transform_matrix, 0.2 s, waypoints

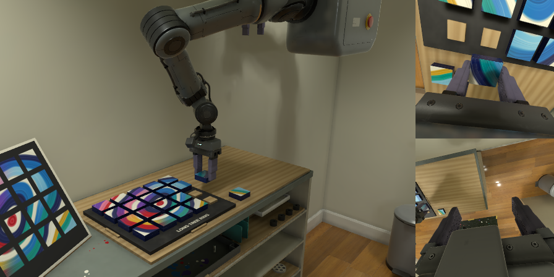R 407 -157 508, 0 0 -100, 0 -100 0, 94. L 232 326 82, -1 0 -100, 100 2 -1, 49. Base. Camera -545 1195 577, 63 -71 -31, -75 -66 1
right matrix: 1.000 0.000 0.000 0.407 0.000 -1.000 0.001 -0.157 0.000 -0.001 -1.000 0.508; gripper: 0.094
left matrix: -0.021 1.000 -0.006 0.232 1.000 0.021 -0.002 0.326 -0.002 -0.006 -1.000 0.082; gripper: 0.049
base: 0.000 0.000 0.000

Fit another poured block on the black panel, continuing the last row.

right matrix: 1.000 -0.001 -0.001 0.407 -0.001 -1.000 -0.001 -0.157 -0.001 0.001 -1.000 0.508
left matrix: -0.003 1.000 0.002 0.232 1.000 0.003 0.001 0.364 0.001 0.002 -1.000 0.078; gripper: 0.040
